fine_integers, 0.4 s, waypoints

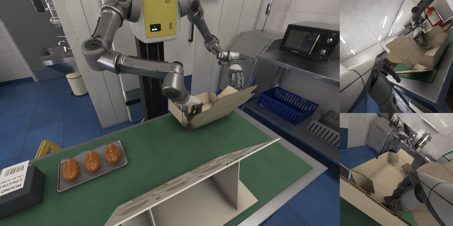R 637 -108 932, 0 -1 -100, -3 100 -1, 0, tips 17 43 134, 24 57 135, 6 56 135, -12 54 131. L 528 283 941, 42 -27 -87, -73 47 -50, 103, tips 7 23 128, 25 -71 136, 7 -122 134, -13 -121 129. Base. Camera 1112 -461 1420, -70 36 -62, 47 88 -2
63677,-10833,93237,521,-31401,133,0,1734,4313,13388,2383,5711,13526,579,5585,13491,-1161,5420,13114,52753,28315,94118,-13538,24698,-6571,10317,715,2274,12802,2482,-7106,13560,675,-12221,13406,-1256,-12138,12918,0,0,0

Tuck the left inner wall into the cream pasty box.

63786,-10686,93135,517,-31393,65,0,1934,6904,12269,2196,4235,12818,558,4850,13114,-1126,5159,13013,52884,28490,93991,-13516,24676,-6566,10370,678,2289,12797,2478,-7090,13555,673,-12238,13402,-1260,-12146,12941,0,4,-1
